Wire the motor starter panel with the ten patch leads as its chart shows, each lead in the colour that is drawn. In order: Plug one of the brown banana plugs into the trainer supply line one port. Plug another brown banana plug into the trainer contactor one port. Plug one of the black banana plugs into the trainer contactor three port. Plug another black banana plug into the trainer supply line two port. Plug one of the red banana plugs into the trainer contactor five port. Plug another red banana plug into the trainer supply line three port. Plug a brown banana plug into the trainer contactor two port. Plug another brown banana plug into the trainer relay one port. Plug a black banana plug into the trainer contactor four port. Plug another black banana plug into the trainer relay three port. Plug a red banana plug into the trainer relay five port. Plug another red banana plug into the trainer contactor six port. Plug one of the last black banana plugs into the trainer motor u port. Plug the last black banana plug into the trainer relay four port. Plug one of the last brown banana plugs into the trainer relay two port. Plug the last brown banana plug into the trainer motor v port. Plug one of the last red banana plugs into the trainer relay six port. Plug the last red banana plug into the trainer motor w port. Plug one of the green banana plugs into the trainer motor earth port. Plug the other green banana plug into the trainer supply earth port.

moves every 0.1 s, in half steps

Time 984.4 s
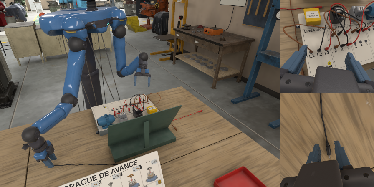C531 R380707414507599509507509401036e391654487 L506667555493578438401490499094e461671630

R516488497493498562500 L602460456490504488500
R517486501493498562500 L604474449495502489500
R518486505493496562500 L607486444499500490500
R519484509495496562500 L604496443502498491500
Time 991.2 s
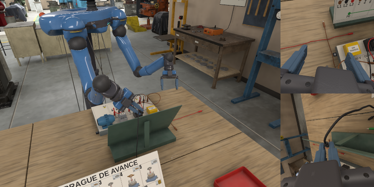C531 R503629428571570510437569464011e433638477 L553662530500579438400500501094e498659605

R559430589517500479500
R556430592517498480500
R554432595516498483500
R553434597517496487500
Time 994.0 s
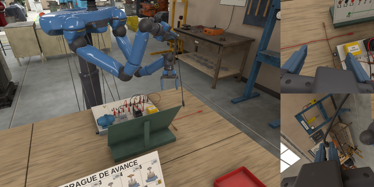C531 R555567526577536553453588509011e478618507 L553662531500578438400500501094e498659605

hold
R497498497
hold
hold
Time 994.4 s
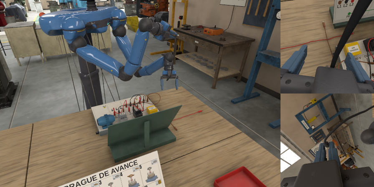C531 R554567526577535553453588509011e478618508 L553662530500579438400500501094e498659605

hold
hold
R499498502
hold
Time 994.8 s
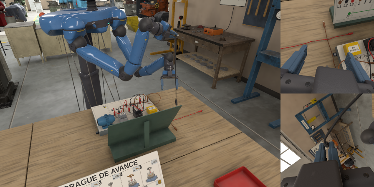C531 R555566526577535553453588509011e478618508 L553662531500578438400500501094e498659605

hold
hold
hold
hold
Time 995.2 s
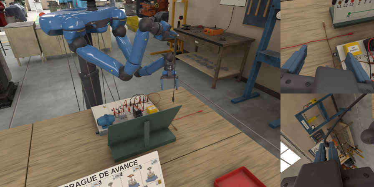C531 R554566526577535553453588509011e478618508 L553662530500579438400500501094e498659605

hold
B498501497
B491503488
B482505475
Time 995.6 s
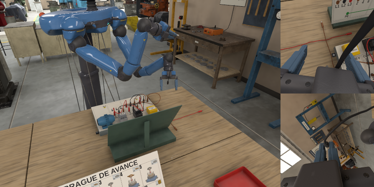C531 R552567524578536551453588510011e476618508 L550663528498579438400500504094e497659605

B474508462
B467511451
B461514441
B457515434
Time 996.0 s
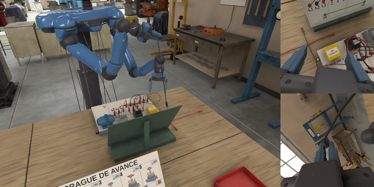C531 R527566516586535538456588518011e453618512 L526662521488579439402500520094e488659605

B454517430
B452518428
R503500503 B452517428
B454516430
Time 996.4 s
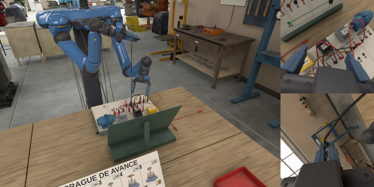C531 R494566512592535518461588527011e421618524 L494662517475579444409500541094e475659607

B458515436
B464513444
B470510454
B477507466
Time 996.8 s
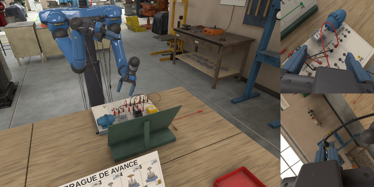C531 R469566514594535502466588533011e397618538 L470662518466578448417500555094e466659610

B486505478
B495502491
hold
hold
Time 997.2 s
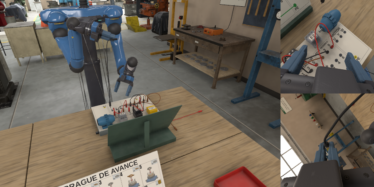C531 R466566514594535500467588534011e393618542 L467662518465578449418500557094e464659611

hold
hold
hold
hold
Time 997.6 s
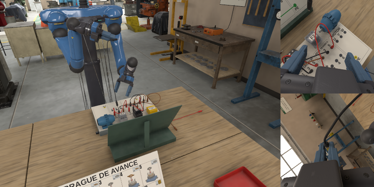C531 R466566514594535500467588534011e393618542 L467662518465578449418500557094e464659611

hold
hold
hold
hold
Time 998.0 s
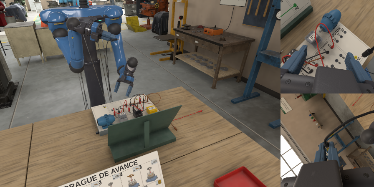C531 R466567513594535500467588534011e393618542 L467662518465579449418500557094e464659611

hold
hold
hold
hold
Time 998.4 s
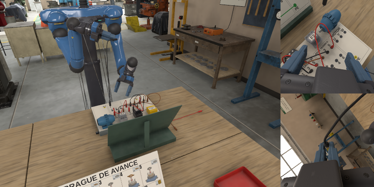C531 R466566514594535500467588534011e393618542 L467662518465578449418500557094e464659611

hold
hold
hold
hold
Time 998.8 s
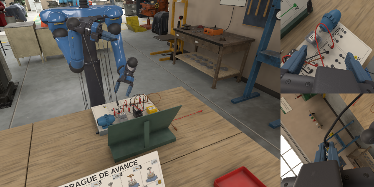C531 R466566514594535500467588534011e393618542 L467662518465579449418500557094e464659611

hold
hold
hold
hold
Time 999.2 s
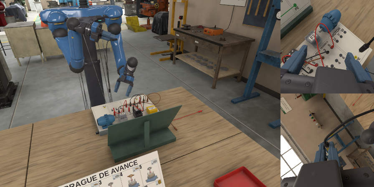C531 R466566514594535500467588534011e393618542 L467662518465578449418500557094e464659611

hold
hold
hold
hold
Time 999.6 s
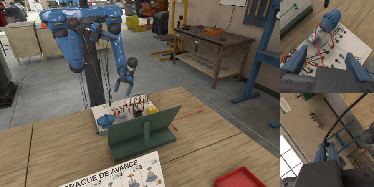C531 R466566514594535500467588534011e393618542 L467662518465578449418500557094e464659611

hold
hold
hold
hold
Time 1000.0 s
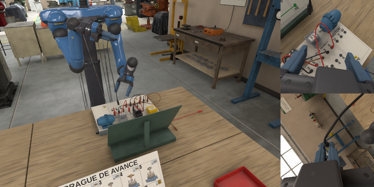C531 R466566514594535500467588534011e393618542 L467662518465579449418500557094e464659611

hold
hold
hold
hold
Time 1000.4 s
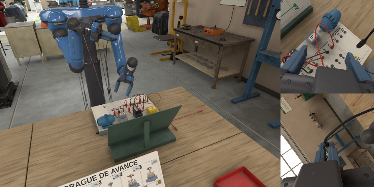C531 R466566514594535500467588534011e393618542 L467662518465578449418500557094e464659611

hold
hold
hold
hold
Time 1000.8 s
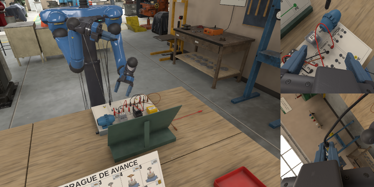C531 R466566514594535500467588534011e393618542 L467662518465579449418500557094e464659611

hold
hold
hold
hold
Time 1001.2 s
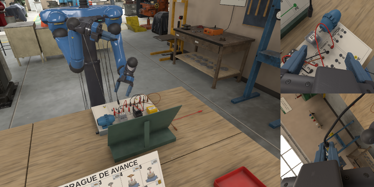C531 R466566514594535500467588534011e393618542 L467662518465578449418500557094e464659611

hold
hold
hold
hold
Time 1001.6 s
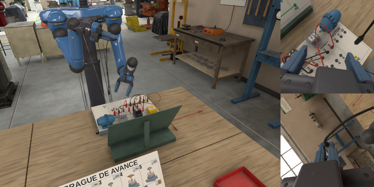C531 R466566514594535500467588534011e393618542 L467662518465578449418500557094e464659611

hold
hold
hold
hold
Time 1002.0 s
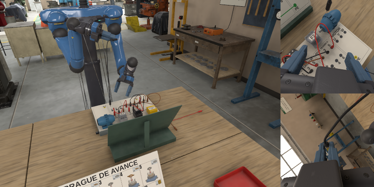C531 R466566514594535500467588534011e393618542 L467662518465579449418500557094e464659611

hold
hold
hold
hold
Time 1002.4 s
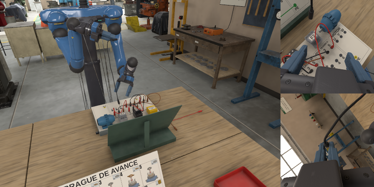C531 R466566514594535500467588534011e393618542 L467662518465578449418500557094e464659611

hold
hold
hold
hold
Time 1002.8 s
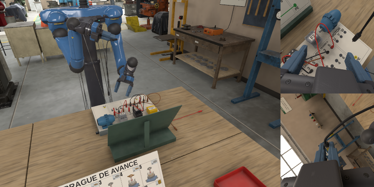C531 R466566514594535500467588534011e393618542 L467662518465578449418500557094e464659611

hold
hold
hold
hold
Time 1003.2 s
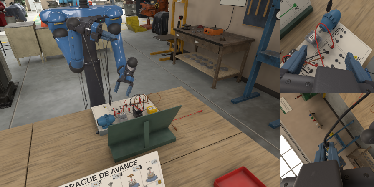C531 R466566514594535500467588534011e393618542 L467662518465578449418500557094e464659611

hold
hold
hold
hold
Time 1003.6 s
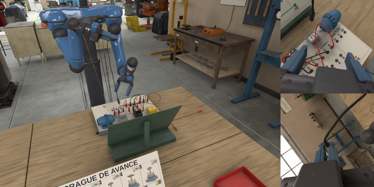C531 R466566514594535500467588534011e393618542 L467662518465578449418500557094e464659611

hold
hold
hold
hold
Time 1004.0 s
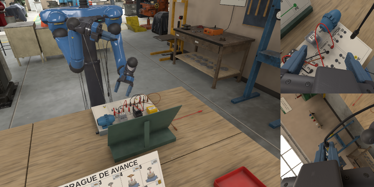C531 R466566514594535500467588534011e393618542 L467662518465578449418500557094e464659611

hold
hold
hold
hold
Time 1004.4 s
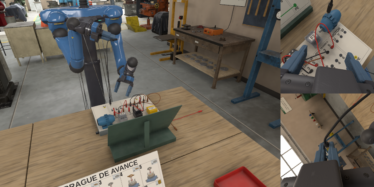C531 R466566514594535500467588534011e393618542 L467662518465579449418500557094e464659611

hold
hold
hold
hold
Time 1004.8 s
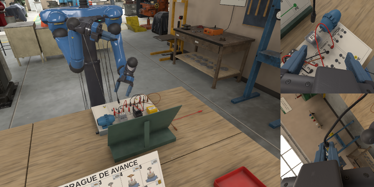C531 R466566514594535500467588534011e393618542 L467662518465578449418500557094e464659611

hold
hold
hold
hold
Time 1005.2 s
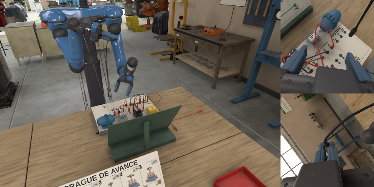C531 R466566514594535500467588534011e393618542 L467662518465578449418500557094e464659611

hold
hold
hold
hold
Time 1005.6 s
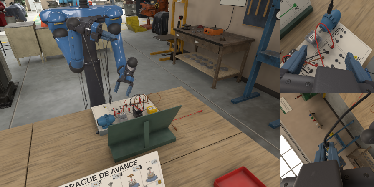C531 R466566514594535500467588534011e393618542 L467662518465578449418500557094e464659611

hold
hold
hold
hold
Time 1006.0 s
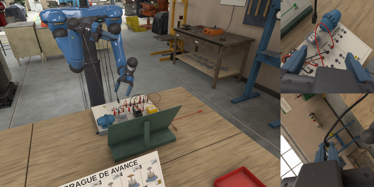C531 R466566514594535500467588534011e393618542 L467662518465578449418500557094e464659611

hold
hold
hold
hold
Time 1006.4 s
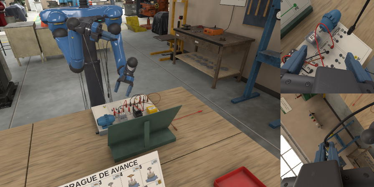C531 R466566514594535500467588534011e393618542 L467662518465578449418500557094e464659611

hold
hold
hold
hold
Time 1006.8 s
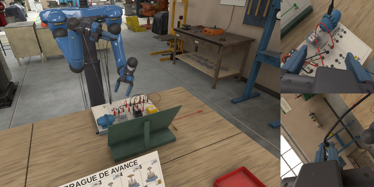C531 R466566514594535500467588534011e393618542 L467662518465578449418500557094e464659611

hold
hold
hold
hold
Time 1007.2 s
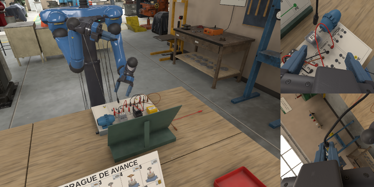C531 R466566514594535500467588534011e393618542 L467662518465578449418500557094e464659611

hold
hold
hold
hold
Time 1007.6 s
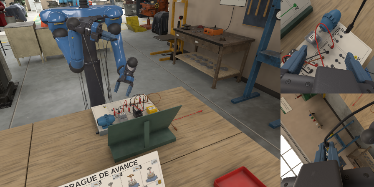C531 R466566514594535500467588534011e393618542 L467662518465578449418500557094e464659611

hold
hold
hold
hold
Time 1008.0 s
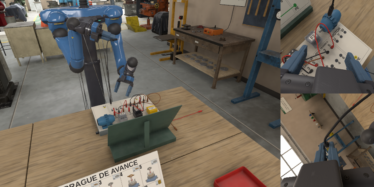C531 R466566514594535500467588534011e393618542 L467662518465578449418500557094e464659611

hold
hold
hold
hold
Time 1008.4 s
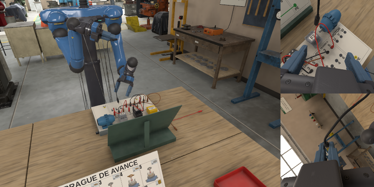C531 R466566514594535500467588534011e393618542 L467662518465578449418500557094e464659611

hold
hold
hold
hold
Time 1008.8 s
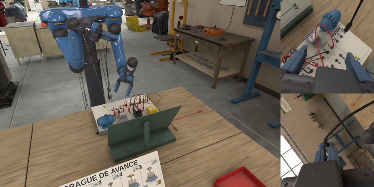C531 R466566514594535500467588534011e393618542 L467662518465578449418500557094e464659611

hold
hold
hold
hold
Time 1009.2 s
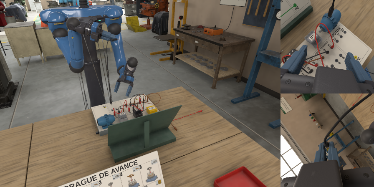C531 R466566514594535500467588534011e393618542 L467662518465578449418500557094e464659611

hold
hold
hold
hold
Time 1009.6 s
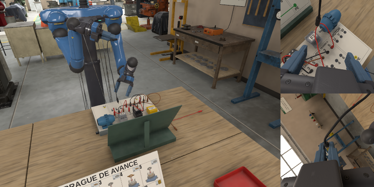C531 R466566514594535500467588534011e393618542 L467662518465578449418500557094e464659611

hold
hold
hold
hold
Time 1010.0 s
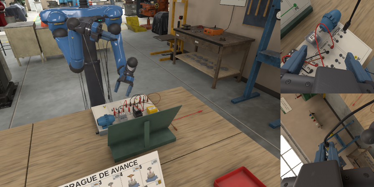C531 R466566514594535500467588534011e393618542 L467662518465578449418500557094e464659611

hold
hold
hold
hold
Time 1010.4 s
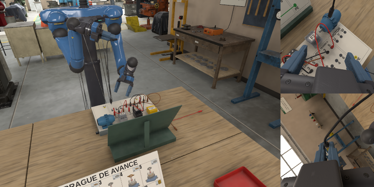C531 R466566514594535500467588534011e393618542 L467662518465578449418500557094e464659611

hold
hold
hold
hold
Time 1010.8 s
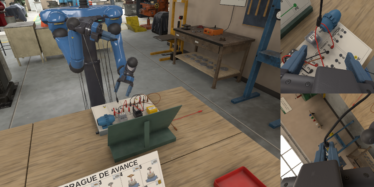C531 R466566514594535500467588534011e393618542 L467662518465578449418500557094e464659611

hold
hold
hold
hold
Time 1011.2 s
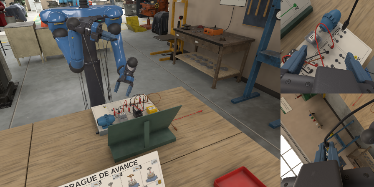C531 R466566514594535500467588534011e393618542 L467662518465578449418500557094e464659611

hold
hold
hold
hold
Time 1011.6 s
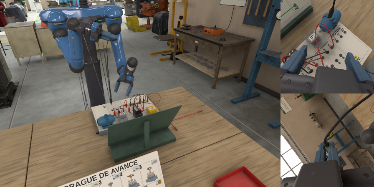C531 R466566514594535500467588534011e393618542 L467662518465578449418500557094e464659611

hold
hold
hold
hold
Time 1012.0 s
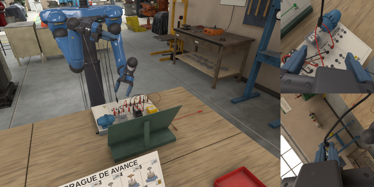C531 R466566514594535500467588534011e393618542 L467662518465578449418500557094e464659611

hold
hold
hold
hold
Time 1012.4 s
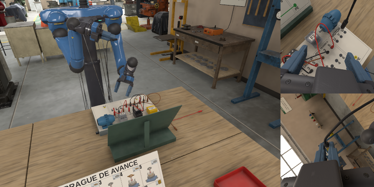C531 R466566514594535500467588534011e393618542 L467662518465578449418500557094e464659611

hold
hold
hold
hold
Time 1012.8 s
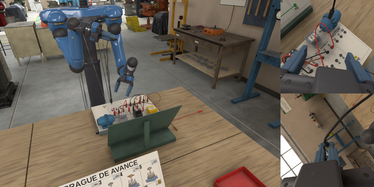C531 R466566514594535500467588534011e393618542 L467662518465578449418500557094e464659611

hold
hold
hold
hold
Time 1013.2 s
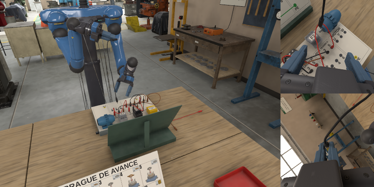C531 R466566514594535500467588534011e393618542 L467662518465578449418500557094e464659611

hold
hold
hold
hold
